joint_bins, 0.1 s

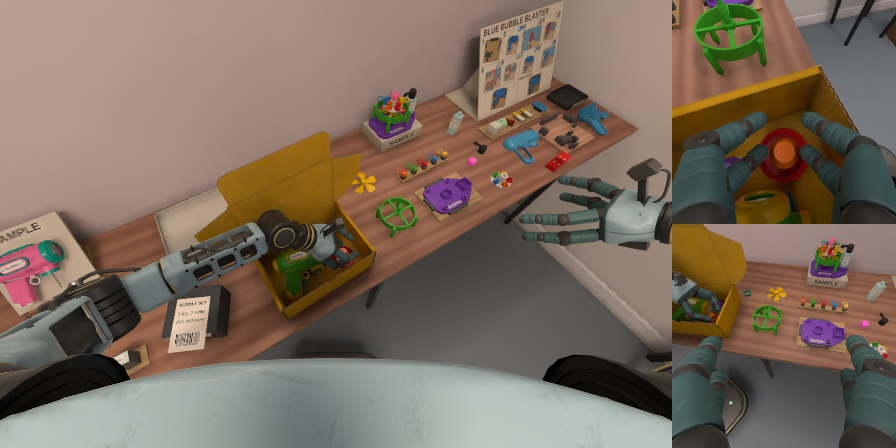R joints -34 40 50 124 93 -77 46, 386 -385 307, 59 49 -64, 64 -77 0, 112, tips 19 -66 131, 19 66 131, -19 66 131, -19 -66 131. L joints 29 31 -66 94 61 -42 58, 414 -28 70, 15 -66 -73, -97 -22 0, 31, tips 19 24 131, 19 -24 131, -19 -24 131, -19 24 131. Torso joints 807. Base. Head 0 60. Camera 119 -1 710, 50 0 -87, 0 -100 0

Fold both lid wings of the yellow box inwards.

128 128 128 128 128 128 128 255 128 128 128 128 128 128 128 128 128 128 128 128 128 128 128 128 128 128 128 72 128 128 128 128 128 128 128 128 128 128 128 128 128 128 128 128 128 128
